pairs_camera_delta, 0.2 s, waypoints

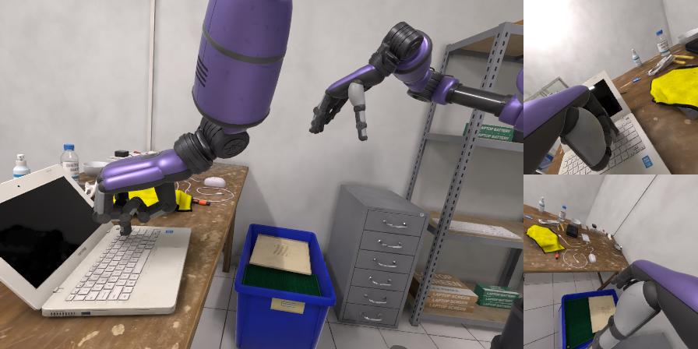R 279 -162 939, -13 97 22, -69 -25 68, 168, tips 26 -19 216, 37 182 218, 7 183 219, -22 184 213, -49 181 180. L -324 129 606, -34 90 27, 93 28 24, 0, tips 37 -77 140, 30 -83 218, 10 -77 130, -17 -70 116, -39 -68 104. Camera 350, 13 -97 -22

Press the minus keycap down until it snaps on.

R: position x=+0 y=+0 z=-1 | L: position x=-4 y=+6 z=+3 rotation rx=+0.0 ry=-0.1 rz=-0.1 thumb thumb_x=+0 thumb_y=+0 thumb_z=+0 index index_x=-1 index_y=-1 index_z=+0 middle middle_x=+0 middle_y=+0 middle_z=+0 ring ring_x=+0 ring_y=+0 ring_z=+0 little little_x=+0 little_y=+0 little_z=+0
